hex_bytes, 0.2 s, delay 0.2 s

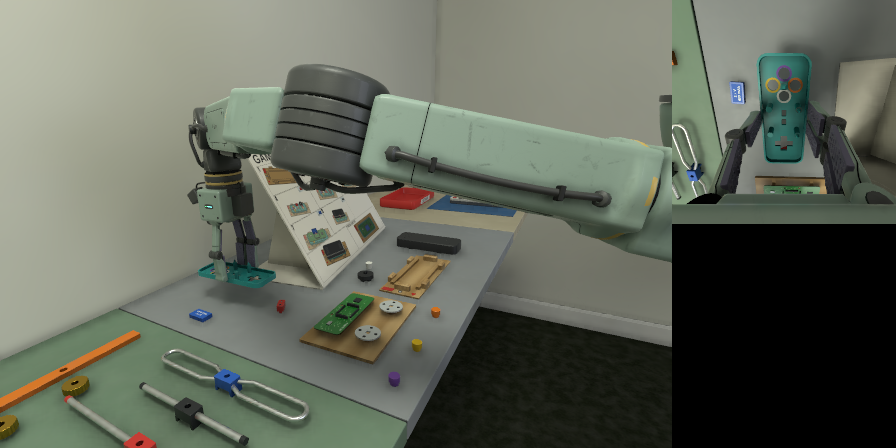R -198 269 673, 0 100 0, 48 0 88, 57. Base. Camera 342, -1 28 96, 100 4 0

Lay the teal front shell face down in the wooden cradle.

80080080080080080094277A64E888
